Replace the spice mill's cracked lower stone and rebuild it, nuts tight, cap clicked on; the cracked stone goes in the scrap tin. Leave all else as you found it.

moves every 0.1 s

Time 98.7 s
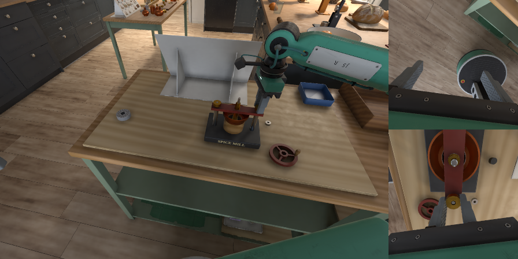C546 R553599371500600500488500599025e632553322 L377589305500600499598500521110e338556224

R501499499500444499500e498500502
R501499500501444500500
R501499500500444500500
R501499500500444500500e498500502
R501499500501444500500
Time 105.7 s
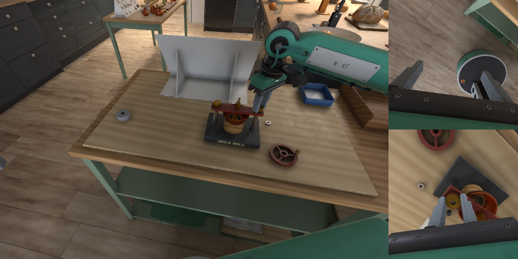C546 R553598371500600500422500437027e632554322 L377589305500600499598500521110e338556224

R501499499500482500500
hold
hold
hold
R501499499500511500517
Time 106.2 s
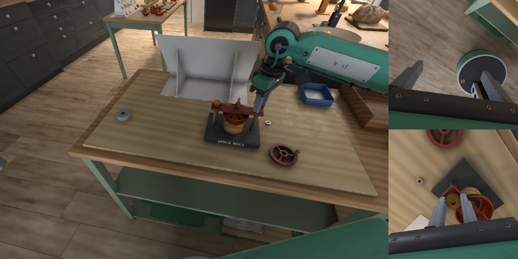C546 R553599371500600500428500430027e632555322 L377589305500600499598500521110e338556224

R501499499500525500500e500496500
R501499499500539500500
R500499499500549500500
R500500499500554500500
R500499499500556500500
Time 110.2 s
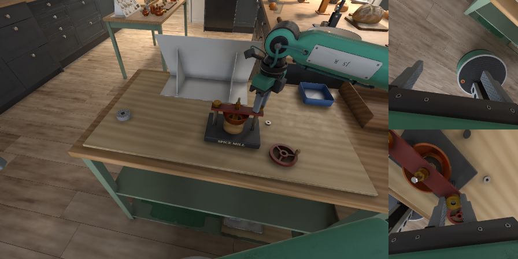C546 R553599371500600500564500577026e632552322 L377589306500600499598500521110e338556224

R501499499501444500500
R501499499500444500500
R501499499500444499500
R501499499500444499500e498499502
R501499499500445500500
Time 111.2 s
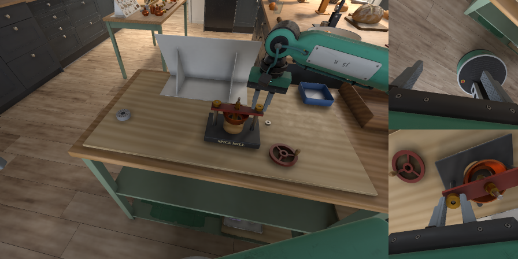C546 R553598371500600500405500532025e632553322 L377589306500600499598500521110e338556224

R501499499500444500500
R501499499500444500500
R501499499500446500500e499499501
R501499499500455500500
R501499499501468500500
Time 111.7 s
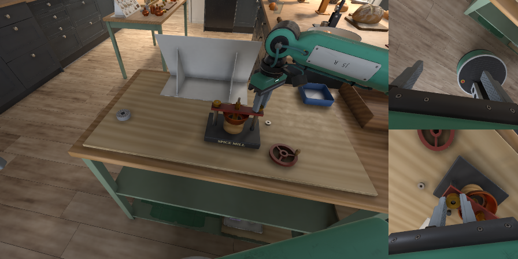C546 R553598371500600500423500437025e632554322 L377589306500600499598500521110e338556224

R501499499500483500500
R501499499500494500500
hold
hold
R501499499500511500519
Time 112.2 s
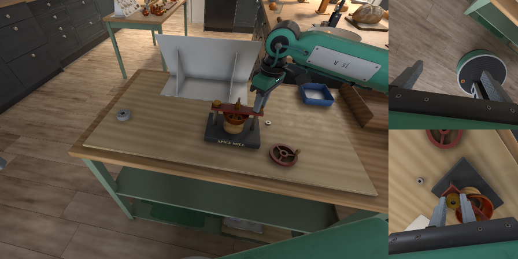C546 R553598371500600500428500430026e632554322 L377589305500600499598500521110e338556224

R501499499500525500500
R501499499500539500500
R500499499500550500500
R500499499500555500500e499498501
R500499499500556500500
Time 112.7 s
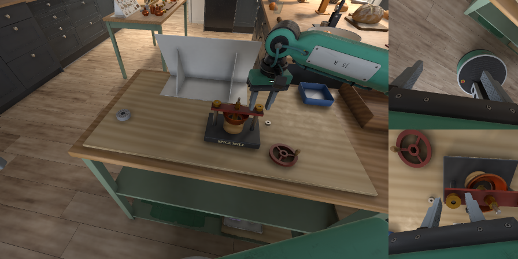C546 R553598371500600500400500495044e632554322 L377589306500600499598500521110e338556224

R500499499500556500500
R500500499500556500500e499498501
R501500499500556500500
R501499499501556500500
R501499499501556500500e501497499
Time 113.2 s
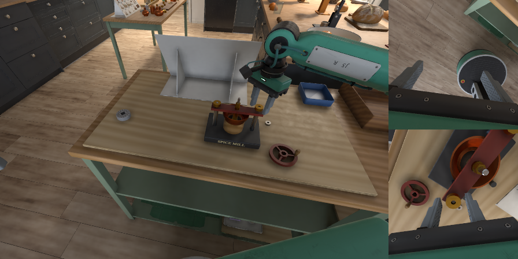C546 R553598371500600500452500588044e632553322 L377590306500600499598500521110e338556224

R500499499500556501500
R500499500500557501500
R500499500500556500500
R500499499500556500500e500496500
R500499499500556500500
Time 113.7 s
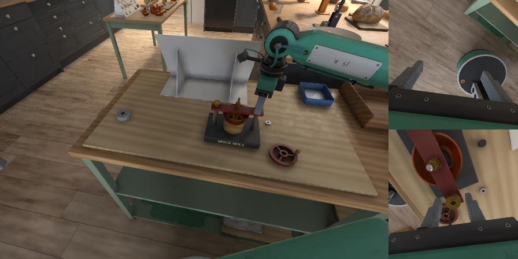C546 R553598371500600500541500591044e632552322 L377589305500600499598500521110e338556224

R501499499501557500500
R501500499500557500500
R501499499500556500500e500497500
R500499499500556500500
R500499499500556500500
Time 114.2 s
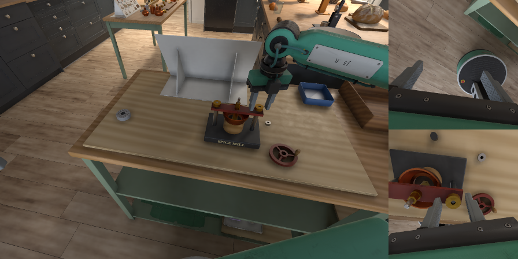C546 R553598371500600500599500511044e632551322 L377589306500600499598500521110e338556224

R500499499500556500500
R501499499500556500500e500498500
R501499499500554500500
R501499499501545500500
R500500499500531500460
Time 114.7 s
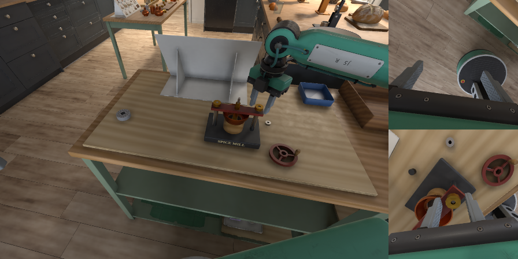C546 R553598371500600500562500422044e632550322 L377589305500600499598500521110e338556224

R500500499500506500460
R500499499500483500464e499499501
R501499499500462500500
R501499499500450500500
R501498499500445500500e499500501
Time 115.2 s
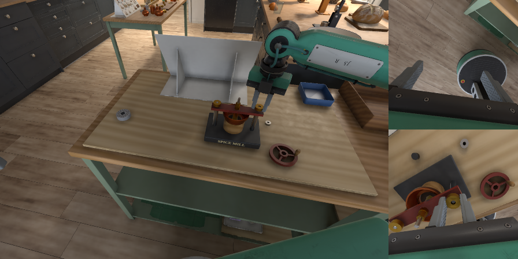C546 R553598371500600500589500454025e632551322 L377589306500600499598500521110e338556224

R501498499500444500500
R501498499500443500500
R501498499500444500500
R501498499500444500500e499500501
R501498499500444500500
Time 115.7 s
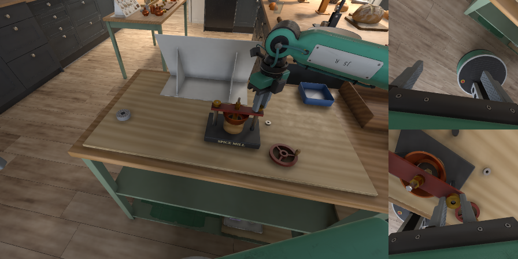C546 R553598371500600500580500560025e632551322 L377589305500600499598500521110e338556224

R501498499500444500500
R501498499500444500500
R501498499500444500500e499499501
R501498499500444500500
R501497499500444500500
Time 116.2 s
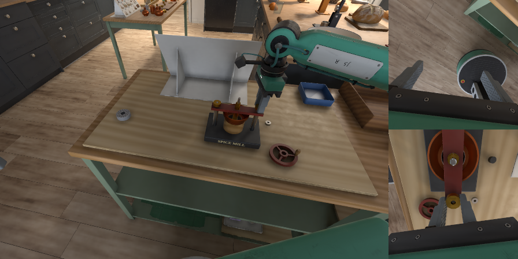C546 R553598371500600500490500599025e632552322 L377589305500600499598500521110e338556224

R501497499500443500500
R501497499501443500500e499500501
R501497499501444500500
R501497499500444500500
R501497499500444500500
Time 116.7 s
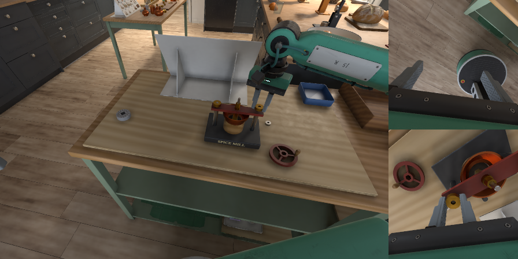C546 R553598370500600500414500551025e632554322 L377590305500600499598500521110e338556224

R501497499501444500500e497498502
R501497499501444500500
R501497499500443500500
R501497499500445499500
R501497499501455500500
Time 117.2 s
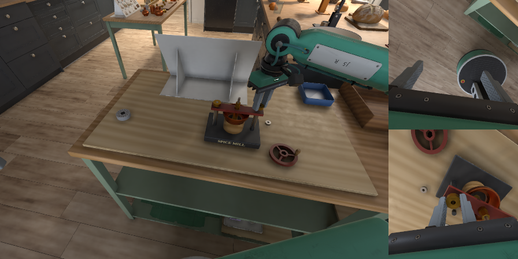C546 R553597371500600500416500446025e632554322 L377589305500600499598500521110e338556224

R500499499500468500500
R500499499500482500500
hold
hold
hold
R501493499
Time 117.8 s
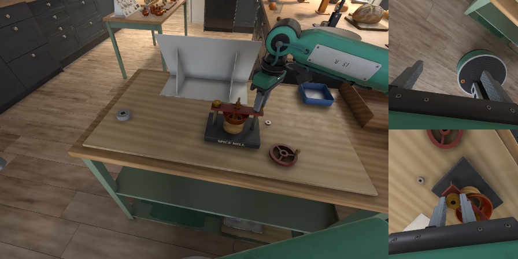C546 R553597371500600500430500429025e632554322 L377589306500600499598500521110e338556224

R501485499500502500500e497492502
R502472500500510500500e497488502
R505464501500520500500e496486502
R512468503500526500500e501490498
R520480506500529500500e505494494
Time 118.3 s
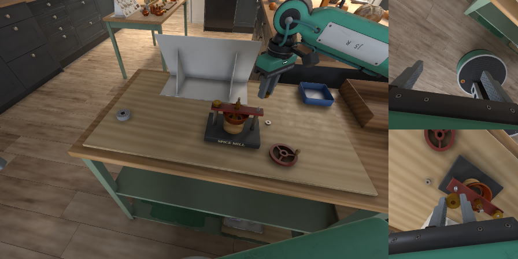C546 R555584372500600500414500448025e632549322 L377589305500600499598500521110e339556224

R526498509500535500500e508499491
R529514511500540500500
R528523511500544500500
R525526509500545500500
R523528508500546500500
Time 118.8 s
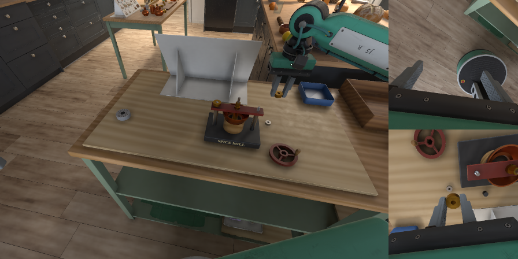C546 R569591377500600500402500519025e637552316 L377589306500600499598500521110e338556224

R521528508500546500500
R521529508501546500500e507507492
R520530507501545500500e505505494
R520531507500546500500
R520533507500546500500
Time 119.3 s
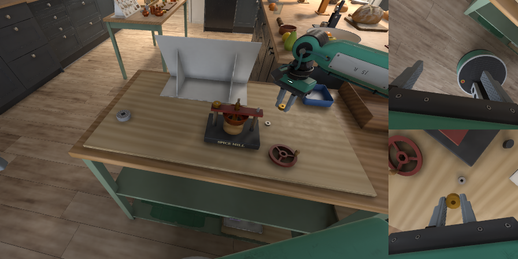C546 R579606381500600500442500582025e641557312 L377590306500600499598500521110e338556224

R520536507501544500500
R520538507501542500500
R517536506500534500500
R512530504500524500500
R506521502501513500500
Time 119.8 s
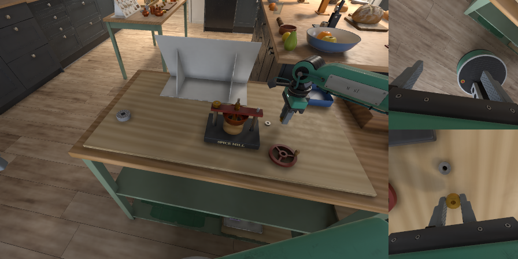C546 R589627386500600499514501599025e642563310 L377590306500600499598500521110e338556224

R502513500501505500500
R500505499
R500501499
hold
hold
R500499499500500500500
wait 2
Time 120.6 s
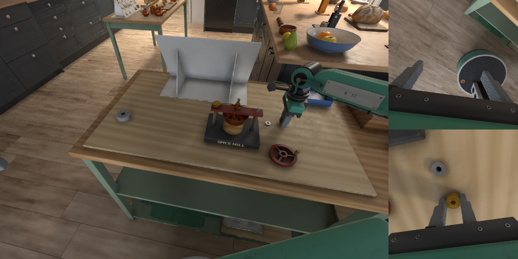C546 R589630386500600500519500598025e642564310 L377590306500600499598500521110e338556224

hold
R500499499500500500515
hold
hold
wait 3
R500494500
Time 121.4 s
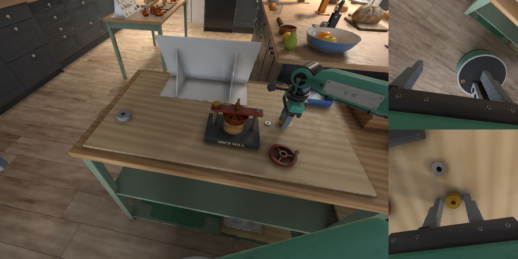C546 R589630386500600500519500598040e642564310 L377590306500600499598500521110e338556224

R499488499500501500500
R492481498500507500500
R483475497500515500500
R472469496500527500500
R466465495500536500500
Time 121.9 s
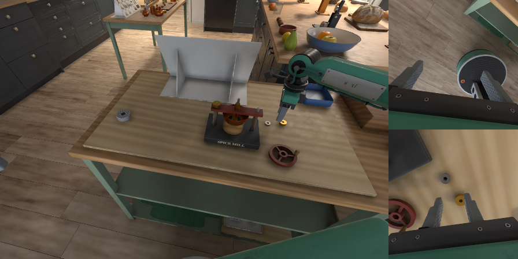C546 R583620385500600500540500592040e640562312 L377590306500600499598501521110e338556224

R464466495500541500500
R464468495500544500500e485490518
R465471495500545500500e484489518 Le500498500
R467473495500545500500e484490518
R468475495500545501500e483491517 Le499502501
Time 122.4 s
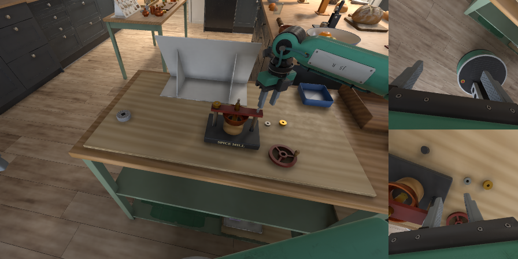C546 R562603383500600500596500529040e633558321 L377591305500600499598501521110e338556223

R468476495500544501500
R468477495500544500500
R467477495500545500500
R466479495500545500500
R465479495500545501500e476487518
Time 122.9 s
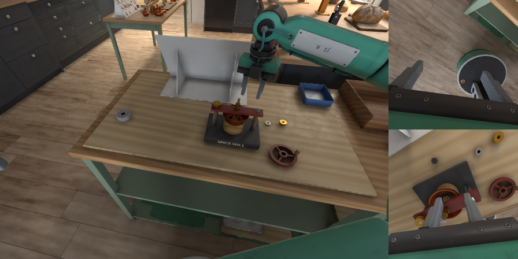C546 R545591380500600500587500450040e623552330 L377590305500600499598500521110e338556224

R463479494500544501500e474486518
R460481494500544500500e472486518
R457487494500543500500e468487519
R456495494500540500500
R465507495500531501500
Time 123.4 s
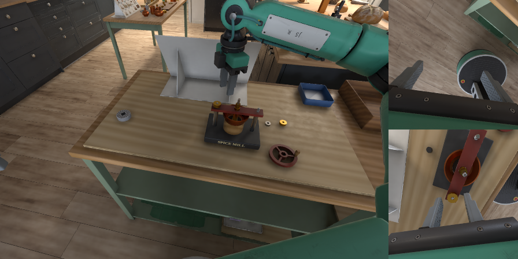C546 R523585377501600500529500404040e608545339 L377590305500600499598500521110e339556224

R478517497500523501500
R491518498500514501500
R498512498500507501500
R501505499500503500500
hold
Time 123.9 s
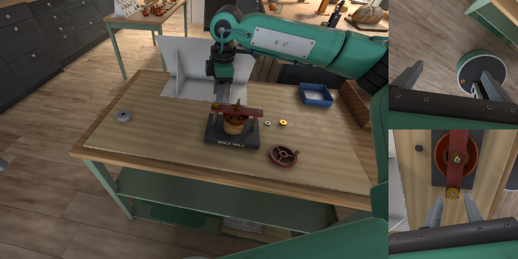C546 R519592377500600500510500401040e604547341 L377590305500600499598500521110e338556223

hold
hold
R502504499
R502509500
R501515500
R501517500
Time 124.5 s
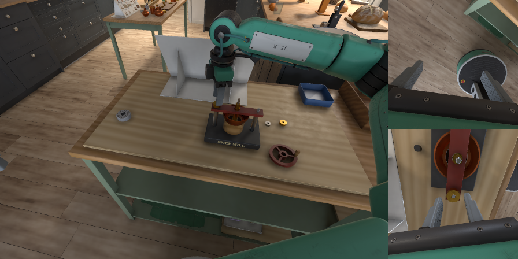C546 R519594377500600500510500401040e604549342 L377590305500600499598500521110e339556224

R501514499
R501509499
R501504499
hold
hold
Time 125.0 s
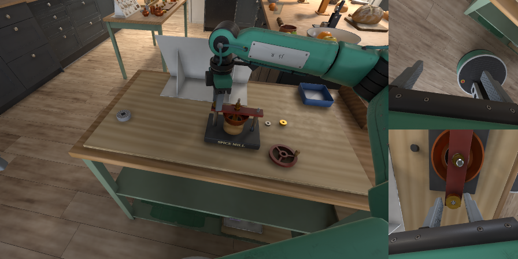C546 R519600377500600500510500401040e605551342 L377590305500600499598500521110e339556223

R501499499500500500460
hold
hold
hold
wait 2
R500499499500489500500
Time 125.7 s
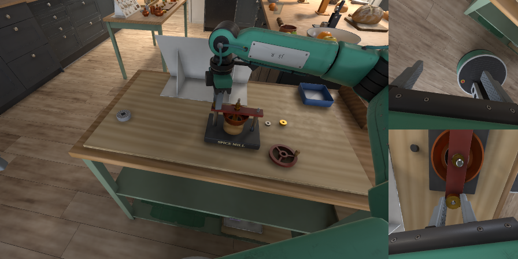C546 R519600377500600500511500401026e605551342 L377590305500600499598500521110e339556224

R500499499500477500500
R501499499500463500500
R501499500500452500500
R501499500500448500500e498501501
R501499500500447500500
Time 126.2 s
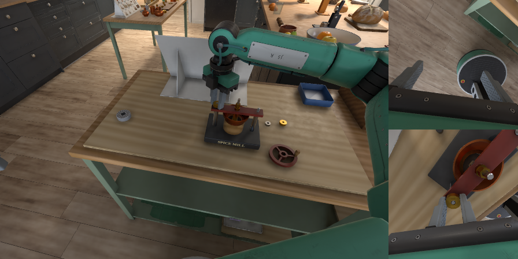C546 R519600377500600500572500430025e605552342 L377590305500600499598500521110e339556224

R501499500500446500500
R501499500500446500500
R501499500500446500500
R501499500500447500500e498500501
R501499500500447500500
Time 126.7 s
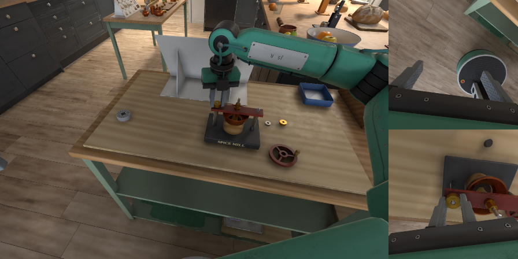C546 R519600377500600500598500521025e605553342 L377590305500600499598500521110e338556224

R501499500500446500500
R501499500500446500500
R501499500500446500500
R501499500500446500500
R501499500500446500500e498501501
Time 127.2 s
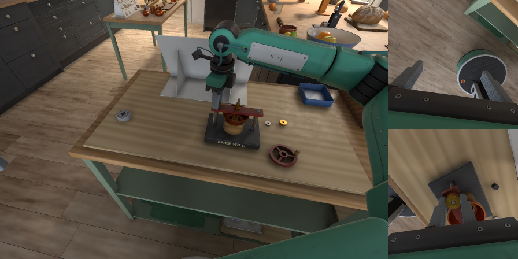C546 R519600377500600500537500593025e605555342 L377590305500600499598500521110e339556224

R500499499500446500500
R500499499500447500500
R501499499500447500500
R501499499500446500500
R501499499500446500500e500499500
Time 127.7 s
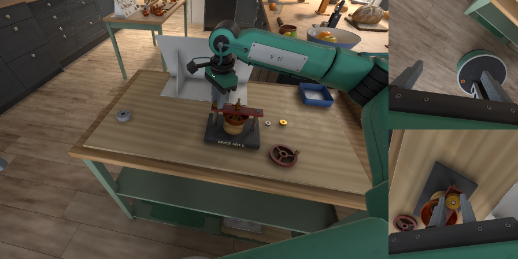C546 R519600377500600500443500582025e605556342 L377590305500600499598500521110e339556224

R501499499500446500500
R501499499500446500500
R501499499500446500500
R501499499500446500500
R501499499500446500500
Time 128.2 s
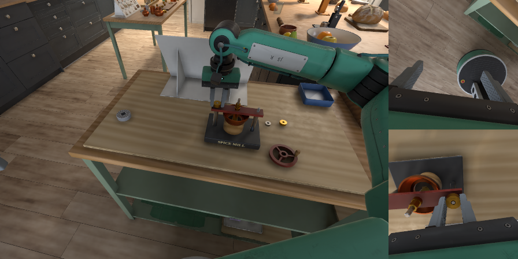C546 R519600377500600500400500498025e605556342 L377590305500600499598500521110e339556223

R501499499500447500500
R501499499500448500500e498500501
R501499499500457500500
R501499499500469500500
R501499499500483500500
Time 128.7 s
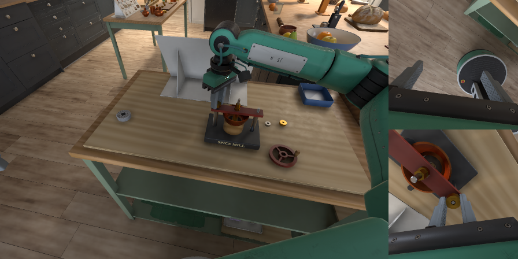C546 R519600377500600500433500426025e605557342 L377591305500600499598500521110e339556223

hold
hold
hold
R501499499500511500519
R501499499500524500500
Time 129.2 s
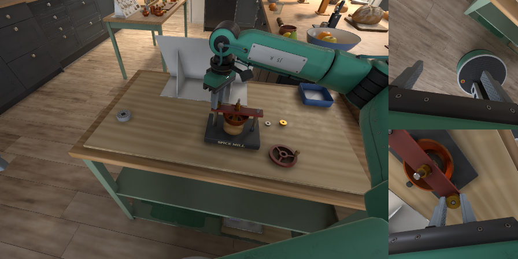C546 R519600377500600500433500426031e605557342 L377590305500600499598500521110e339556223

R501499499500539500500
R501499499500549500500e499496500
R501499499500554500500
R501499500500555500500
R501499499500555500500
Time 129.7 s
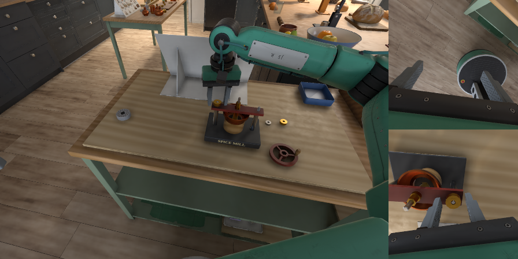C546 R519599377500600500400500493044e605554342 L377589305500600499598500521110e339556224

R501500499500555500500
R501499499500555500500
R501499499500555500500
R501499499500555500500e500496500
R501500499500555501500
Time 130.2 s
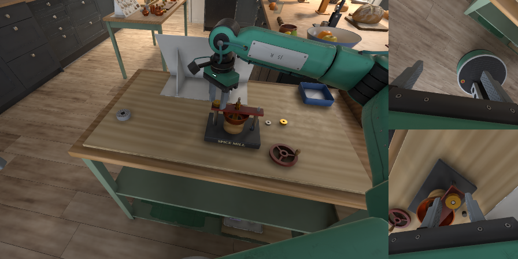C546 R519599377500600500449501586044e604554342 L377590305500600499598500521110e339556224

R501499499501555500500
R501500499500555500500
R500499500500555500500
R501499499500555500500
R501499499501555500500e500497500
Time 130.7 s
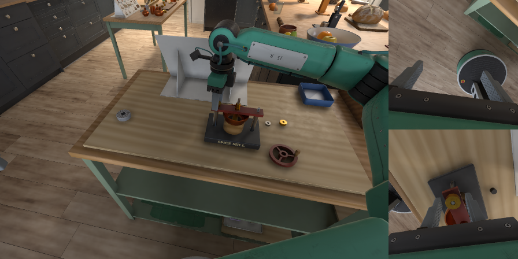C546 R519600377500600500545500589044e604554342 L377590305500600499598500521110e339556224

R501499499501555500500
R501499499500555501500
R500500499500556501500e499496500
R501499500500556500500
R501498499500555500500
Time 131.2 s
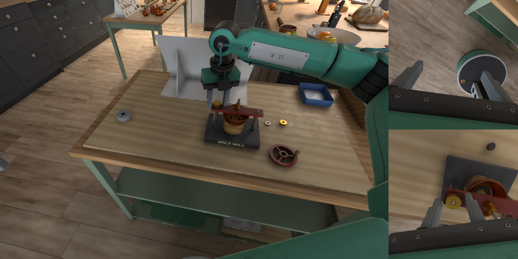C546 R519600377500600500598500519044e605552342 L377590305500600499598500521110e338556223

R501499499500555500500
R501500499500555500500
R501500499500555500500
R501499499500553500500
R501499499500544500500
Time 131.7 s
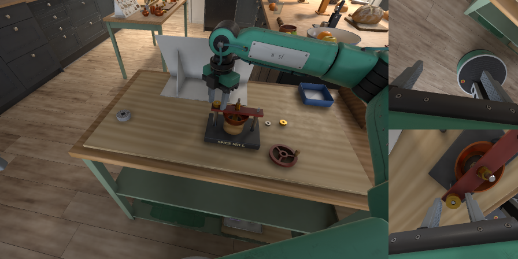C546 R519600377500600500569500428044e605552342 L377590305500600499598500521110e339556224

R501499499500530500460e499495500
R501499499500506500460
R501499499500483500460
R500499499500462500490
R500499499500450500490
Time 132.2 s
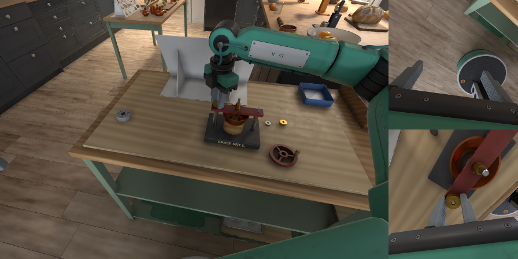C546 R519600377500600500563500423027e605551342 L377590305500600499598500521110e339556224

R501499499500445500490
R501499499500444500500
R501499499500444500500
R501499499500444500500e498500501
R501499499500445500500
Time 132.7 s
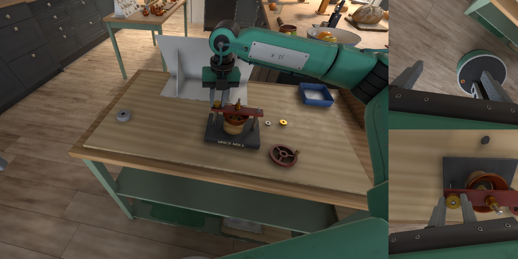C546 R519600377500600500599500513027e605553342 L377590305500600499598500521110e339556223

R501499499500444500500
R501499499500444500500
R501499499500444500500
R501499499500444500500
R501499499500445500500
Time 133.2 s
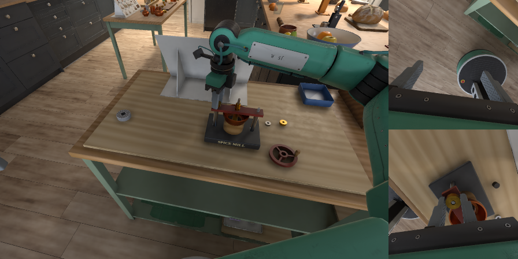C546 R519600377500600500541500591027e605554342 L377590305500600499598500521110e339556223

R501499499500445500500e498500501
R501499499500444500500
R501499499500444500500
R501499499500444500500
R501499499501444500500
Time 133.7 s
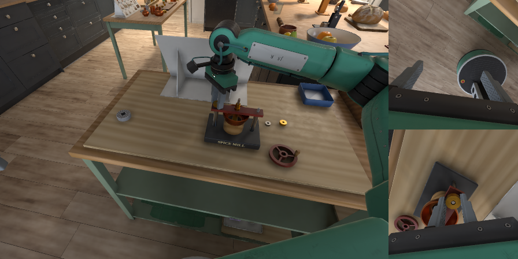C546 R519600377500600500444500583027e605555342 L377590305500600499598500521110e339556223

R501499500501444500500e498500501
R501499500500444500500
R501499500500444500500
R501499500500444500500
R501499500500444500500
